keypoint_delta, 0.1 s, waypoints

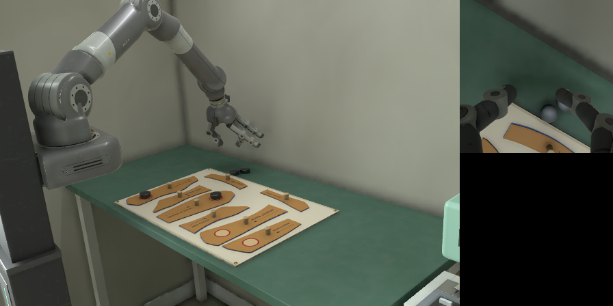R -50 553 1845, 14 93 33, 93 -1 -36, 51, tips 0 -38 176, 30 122 159, 0 36 178, -30 125 157. Base. Camera 660, -3 31 95, 100 8 0

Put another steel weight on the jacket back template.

R500501495506500500497500503t500501500i500503497r500500500 B500500500
